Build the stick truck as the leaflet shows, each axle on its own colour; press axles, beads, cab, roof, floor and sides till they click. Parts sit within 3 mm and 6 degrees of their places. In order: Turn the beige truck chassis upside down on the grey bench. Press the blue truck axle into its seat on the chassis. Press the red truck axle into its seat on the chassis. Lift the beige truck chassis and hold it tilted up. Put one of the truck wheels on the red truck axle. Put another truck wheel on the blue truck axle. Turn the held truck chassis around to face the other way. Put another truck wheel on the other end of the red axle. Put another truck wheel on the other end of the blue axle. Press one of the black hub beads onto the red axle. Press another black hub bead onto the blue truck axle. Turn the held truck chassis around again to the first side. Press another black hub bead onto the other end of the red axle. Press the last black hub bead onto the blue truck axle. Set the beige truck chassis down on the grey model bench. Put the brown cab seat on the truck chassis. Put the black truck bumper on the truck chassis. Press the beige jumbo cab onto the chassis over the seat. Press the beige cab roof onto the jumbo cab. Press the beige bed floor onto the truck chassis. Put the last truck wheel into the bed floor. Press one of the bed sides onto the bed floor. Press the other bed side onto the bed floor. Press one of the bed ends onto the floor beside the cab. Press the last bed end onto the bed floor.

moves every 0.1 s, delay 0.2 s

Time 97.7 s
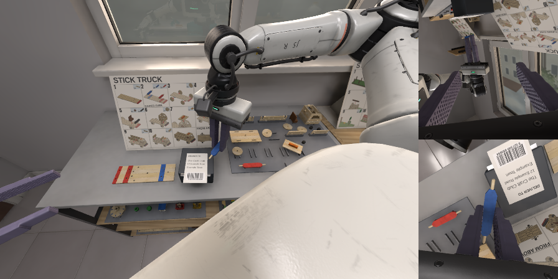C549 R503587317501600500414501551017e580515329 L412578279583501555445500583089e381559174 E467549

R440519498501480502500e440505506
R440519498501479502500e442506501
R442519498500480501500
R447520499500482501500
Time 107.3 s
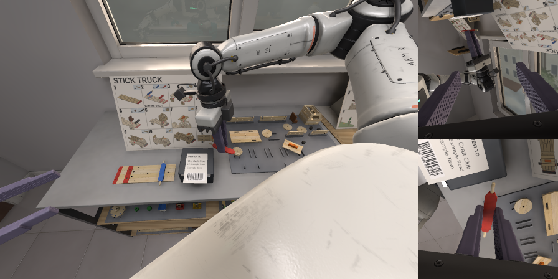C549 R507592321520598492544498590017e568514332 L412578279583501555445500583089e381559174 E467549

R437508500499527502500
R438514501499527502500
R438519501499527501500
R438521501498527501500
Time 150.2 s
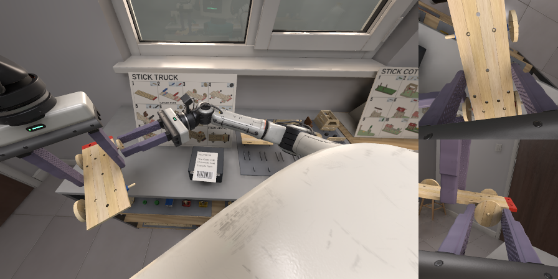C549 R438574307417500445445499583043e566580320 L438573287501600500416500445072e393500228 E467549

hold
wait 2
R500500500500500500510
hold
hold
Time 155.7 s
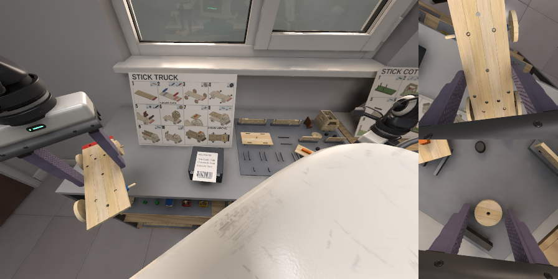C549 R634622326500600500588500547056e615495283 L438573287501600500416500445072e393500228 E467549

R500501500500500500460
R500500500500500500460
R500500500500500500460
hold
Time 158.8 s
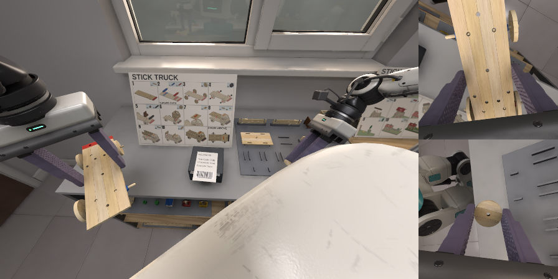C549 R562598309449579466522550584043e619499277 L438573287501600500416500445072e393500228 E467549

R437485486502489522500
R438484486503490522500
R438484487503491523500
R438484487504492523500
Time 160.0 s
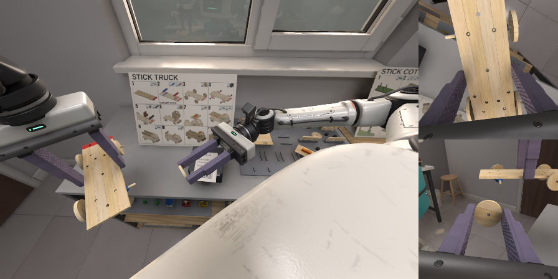C549 R480577289418512444446513583043e607548313 L438573287501600500416500445072e393500228 E467549

R472498490501502506500
R479500491
R487501493
R493501495
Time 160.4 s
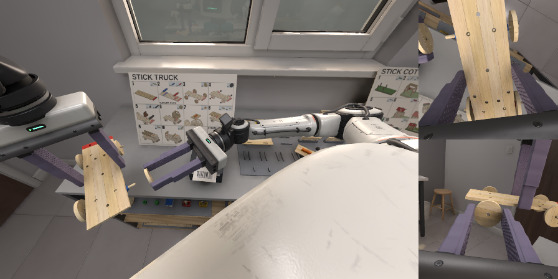C549 R463573284417499445445500583043e594563319 L438573287501600500416500445072e393500228 E467549

R497501498
R499500500
hold
hold
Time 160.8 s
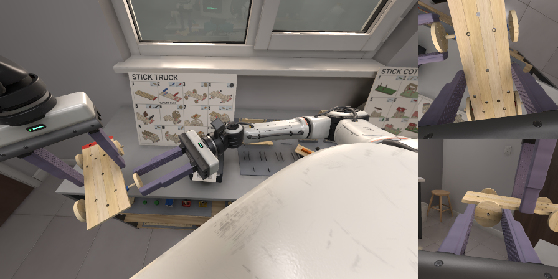C549 R459574282416499445445500584043e591565320 L438573287501600500416500445072e393500228 E467549

hold
R500501500501499500500
hold
R499501500
R498500499500500499500
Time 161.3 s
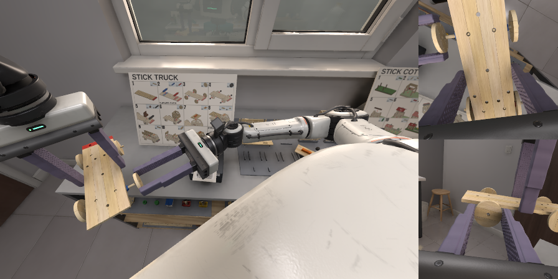C549 R459574282417500445445499583043e590565320 L438573287501600500416500445072e393500228 E467549

R498500498
R497500497
R496500498
R496500498
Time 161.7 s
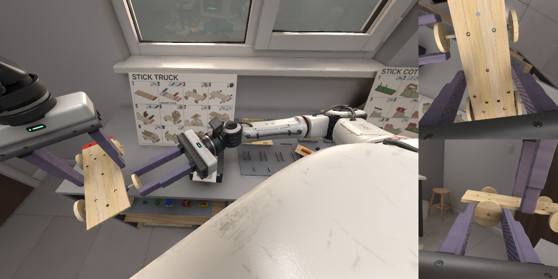C549 R459574282417501444444500583043e589564320 L438573287501600500416500445072e393500228 E467549

R496500497
R496500497
R496500498
R496500498
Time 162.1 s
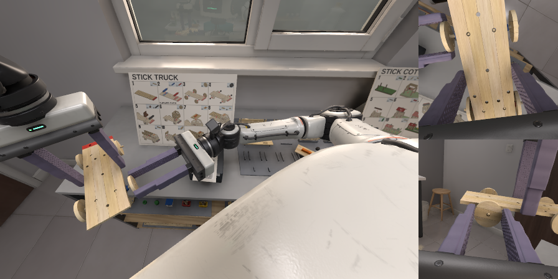C549 R457574280417501444444500583043e588565321 L438573287501600500416500445072e393500228 E467549

R497500498
hold
hold
hold
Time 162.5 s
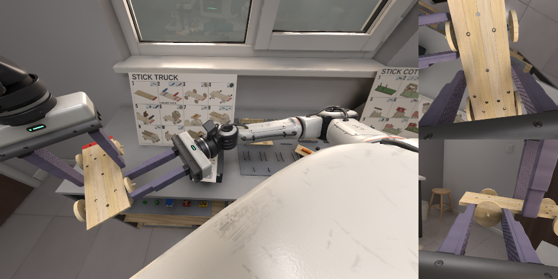C549 R455574280417501445445500583043e586566322 L438573287501600500416500445072e393500228 E467549

R500500500500500500510
hold
hold
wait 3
R503500502
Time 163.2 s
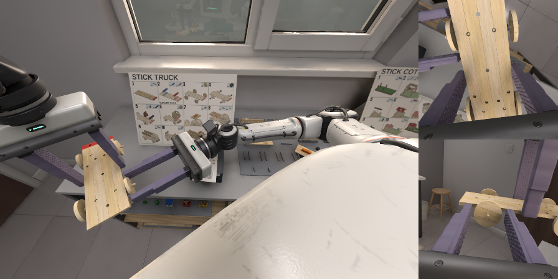C549 R455574280417501445445500583053e586566322 L438573287501600500416500445072e393500228 E467549

R508500505
R517500511e516490495
R528501517e524484492
R536502521500500498500
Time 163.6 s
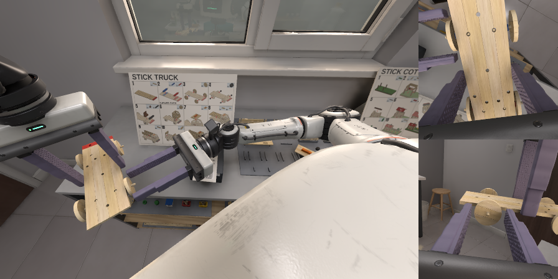C549 R457574281417501445445500583053e588565321 L438573287501600500416500445072e393500228 E467549

R540504521500500494500
R544508520500500489500
R548512519500500485500
R553515519500501481500
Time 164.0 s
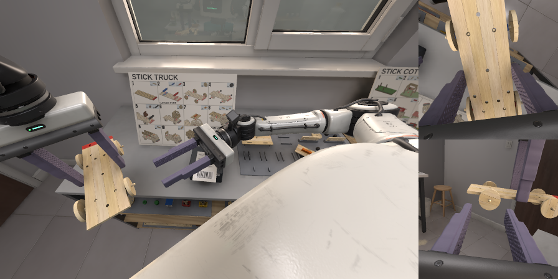C549 R472575289417504445445502584053e601555316 L438573287501600500416500445072e393500227 E467549

R557516519500502479500
R559517520500503478500
R560517521501504478500
R561517521501504478473
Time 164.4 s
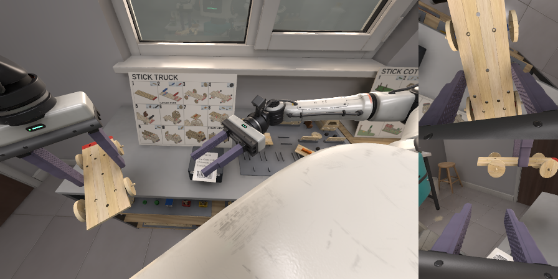C549 R495581298419527447450516585053e614538306 L438573287501600500416500445072e393500228 E467549

R561517521501505478500
R562517521501506478500
R562517522502507478500
R562517523503507478500e503479481
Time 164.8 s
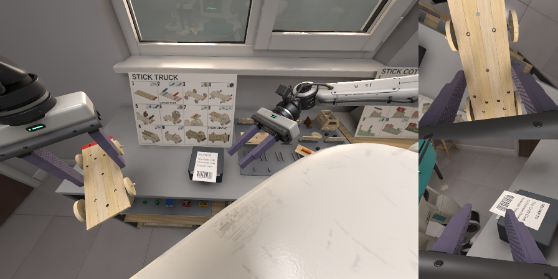C549 R521588308429553454464529589053e621522294 L438573287501600500416500445072e393500228 E467549

R562516522503508478500
R563516523503509479500
R563516523504509480500
R563515523505510480500
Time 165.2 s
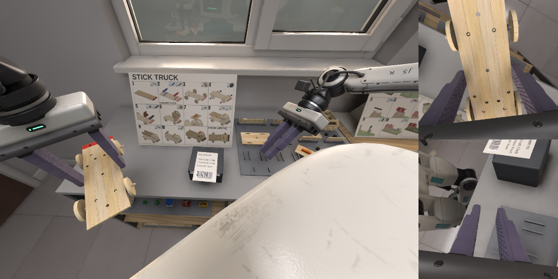C549 R548595318444575463485534593026e622512285 L438573287501600500416500445072e393500228 E467549

R563514523506511480500
R564514523506511481500
R564514523507511481500
R563513523508511481500
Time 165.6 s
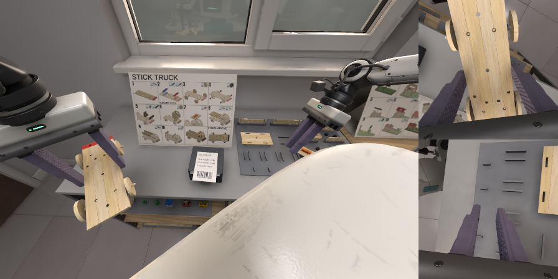C549 R575601328464590477509528595026e621504281 L438573287501600500416500445072e393500228 E467549

R561512523508511483500
R555512520508510485500
R544511516507509488500
R531512511505506491500
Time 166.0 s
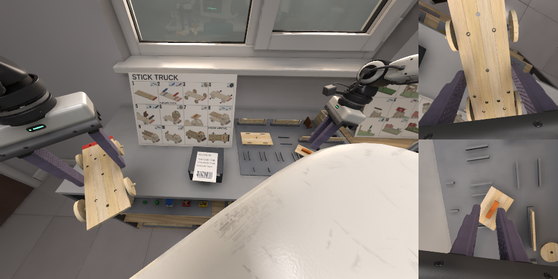C549 R603607338486599491531513594026e619500281 L438573287501600500416500445072e393500228 E467549

R517515506503503495500
R507516503
R502512501501500499500
R500507500
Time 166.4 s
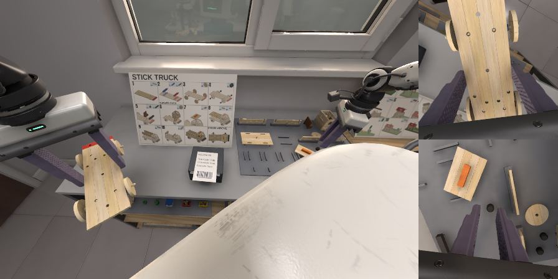C549 R617612343499600499541501591026e618501283 L438573287501600500416500445072e393500228 E467549

hold
hold
hold
R500502500
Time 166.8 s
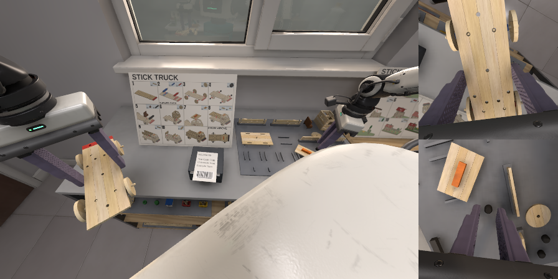C549 R618616344500600500541500591026e618502284 L438573287501600500416500445072e393500228 E467549

R500506500
R500510500
R500512501500501499500
R500510501
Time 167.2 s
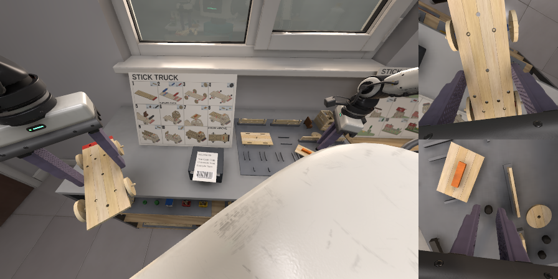C549 R618617343500600500541500591026e619503285 L438573287501600500416500445072e393500228 E467549

R500507500
hold
R500501500
hold
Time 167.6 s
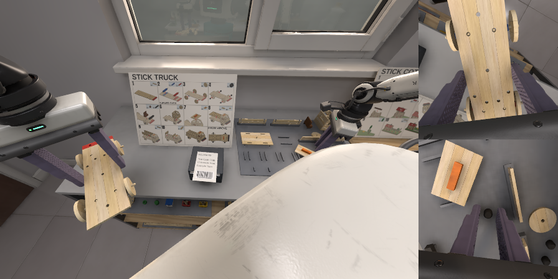C549 R618622344500600500541500591026e619505287 L438573287501600500416500445072e393500228 E467549

R499500500500500500474
hold
R500500500
hold
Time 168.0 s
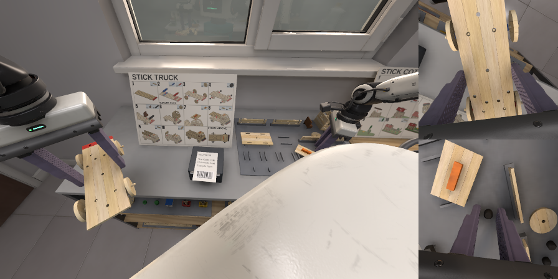C549 R618622344501600500541500591026e619505287 L438573287501600500416500445072e393500228 E467549

hold
hold
hold
hold
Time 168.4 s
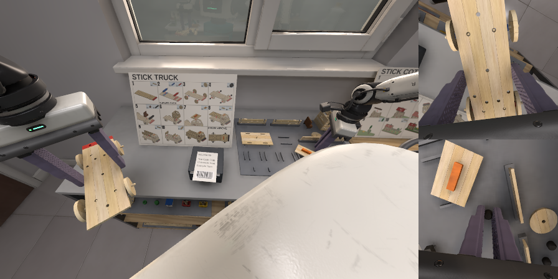C549 R618622344501600500541500591013e619505287 L438573287501600500416500445072e393500228 E467549

R500493500
R499486500
R495481499500499501500
R490478498498498503500
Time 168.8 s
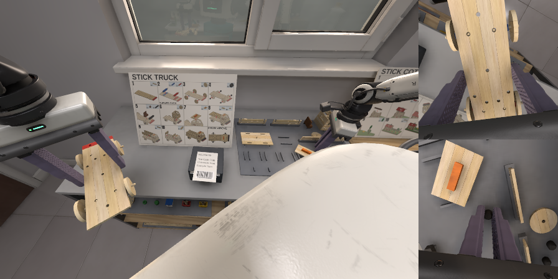C549 R618621343501600500541500591013e618504287 L438573287501600500416500445072e393500227 E467549

R477482496496496506500
R463488494495494508500
R450491491494492511500
R441489490492490514500
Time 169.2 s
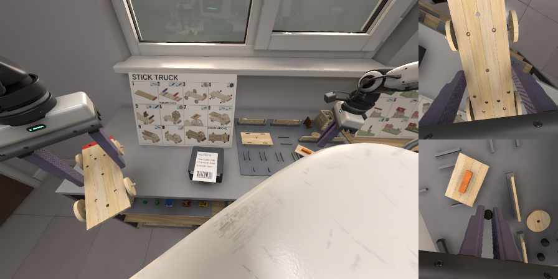C549 R612612343496600497538504592013e618501284 L438573287501600500416500445072e393500228 E467549

R436488489492489516500
R435488489493490517500
R436487489494490517500
R436486489494490517500
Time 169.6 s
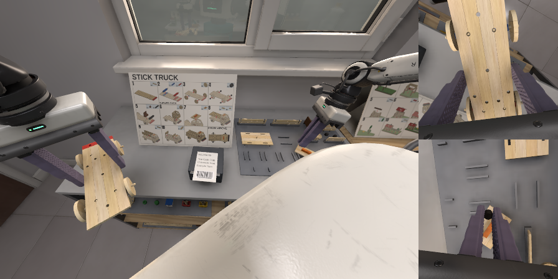C549 R588607338479597485522520595013e619504286 L438573287501600500416500445072e393500228 E467549

R436487489495490518500
R436486489495491518500
R436485489496491518500
R436486489497492519500
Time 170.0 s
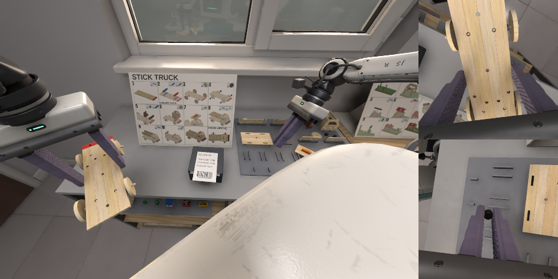C549 R559602333458586472501531595013e620513291 L438573287501600500416500445072e393500228 E467549

R436486490497493519500
R437485490497493519500
R437485490497493519500
R437484490498494520500
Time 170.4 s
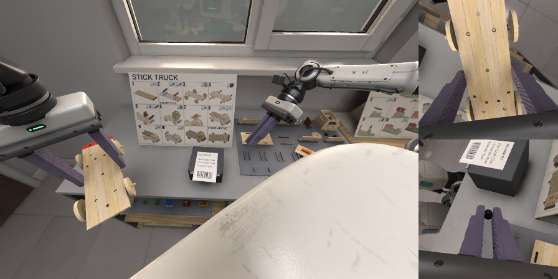C549 R531595328441570460479534592013e618526300 L438573287501600500416500445072e393500228 E467549

R438484491499495520500
R438484491499496520500
R438485491499496520500e471536520
R438484491500497520500
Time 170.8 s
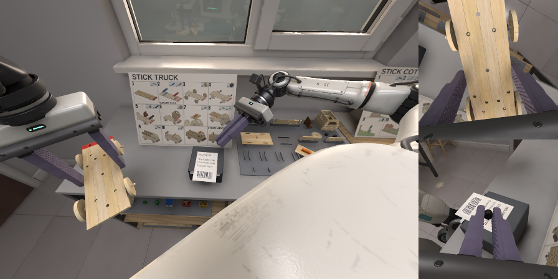C549 R503588323428549451460528587013e610544310 L438573287501600500416500445072e393500228 E467549

R438484491500498520500
R439485491500498520500
R443486492500499519500
R448487493500500517500
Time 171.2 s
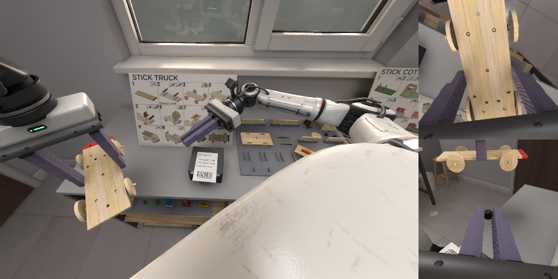C549 R475581318420525446448516584013e595561318 L438573287501600500416500445072e393501228 E467549

R456490492500501514500
R464494491500501510500
R473498491
R480499491500501501500
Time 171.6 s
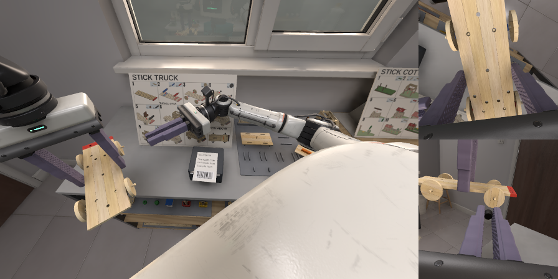C549 R452575314417503444444502583013e576575321 L438573287501600500416500445072e393501228 E467549

R487500492
R492500495e495499503
R497500498
hold
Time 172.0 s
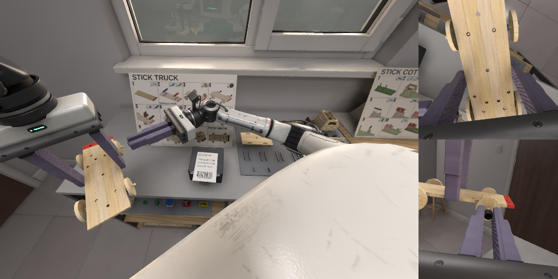C549 R443574310417500445445500583013e569579320 L438573287501600500416500445072e393501228 E467549

hold
R500501500
hold
R500501500
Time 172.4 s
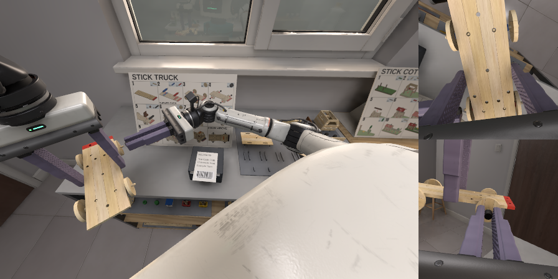C549 R442574309417500445445500583013e569578321 L438573287501600500416500445072e393500228 E467549

R500501500
hold
hold
R500500500498500504500
R500499500496500507500
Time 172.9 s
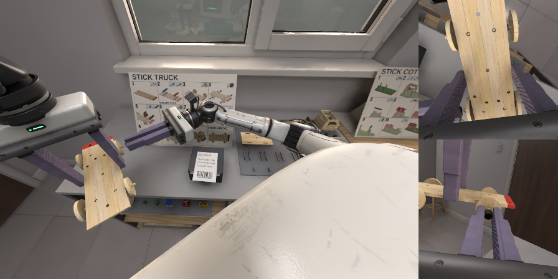C549 R442574309417500445445500583013e569578321 L438573287501600500416500445072e393500228 E467549

R499499500497500505500
R498500499
R496500498
R495500497
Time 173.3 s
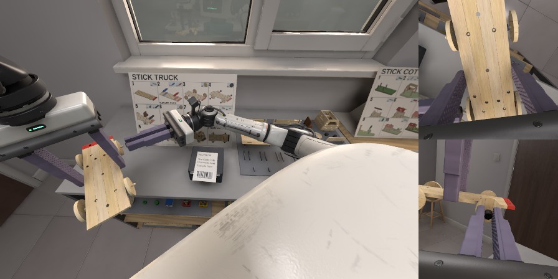C549 R442574309417492445445499583013e567582319 L438573287501600500416500445072e393500228 E467549

R496500497
R496499497
R495499496
R494500496
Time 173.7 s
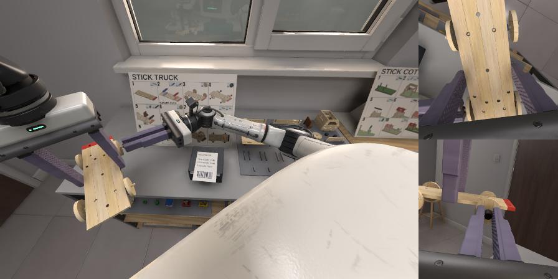C549 R440574309417492445445499583013e566582319 L438573287500600499417500445072e393500228 E467549

R493500495
R490500493 L502499501501501499500
R488500491
R488499490
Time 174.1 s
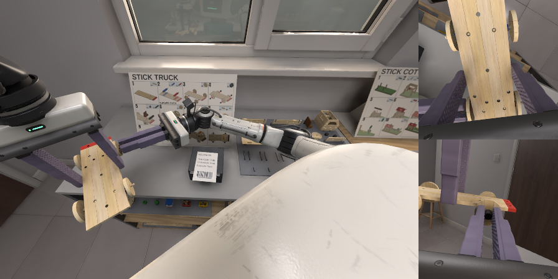C549 R438574307417493445445499583013e565583319 L437573287500600499417499444072e393500228 E467549

R490499490
R491499491
R493499492
R495499493
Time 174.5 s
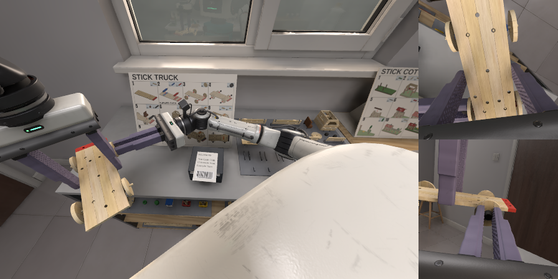C549 R435574306417493445445499584013e563583319 L436573286498600498419497442072e393500227 E467549

R500499495
R505499499
R507499501
R507499502
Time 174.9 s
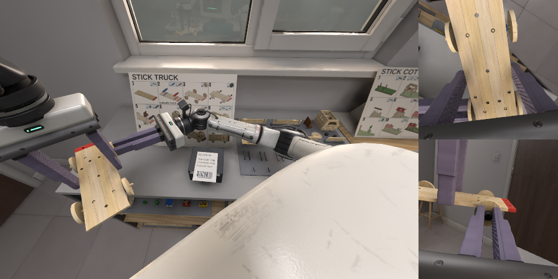C549 R435574306417493445445499584013e563583319 L436573286498600498419498442072e393500227 E467549

R505500501
R502500500
hold
hold
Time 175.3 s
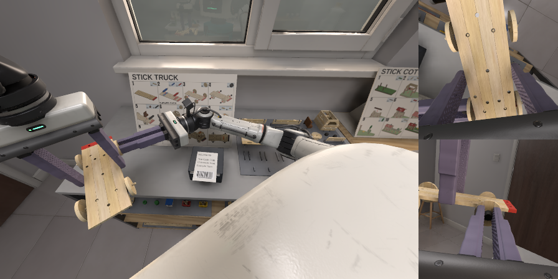C549 R438574307417493445445499584013e565583319 L438573287501600500416500445072e393500228 E467549

hold
R501500500500499500510
hold
hold
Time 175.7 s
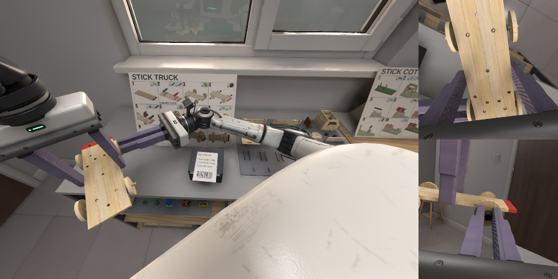C549 R438574307417493445445499584013e565583319 L438573287501600500416501445072e393500227 E467549

hold
hold
hold
hold
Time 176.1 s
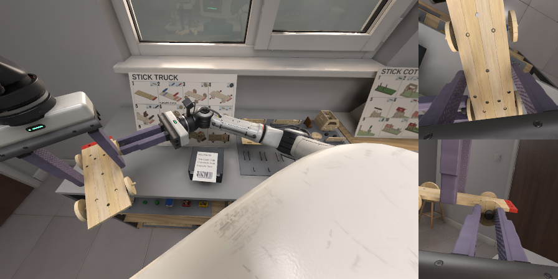C549 R438574307417493444444499583023e565583319 L438573287501600500417501445072e392500227 E467549

R504500503
R511500507
R520501512499500499500
R528502515499500497500
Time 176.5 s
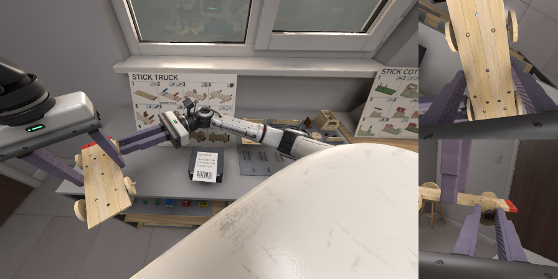C549 R439574308417493444444499583023e565583319 L438573287501600500417501445072e392500227 E467549

R534504514498500493500
R539506511497500489500
R547509511496500485500e541470501
R555512512495500481500
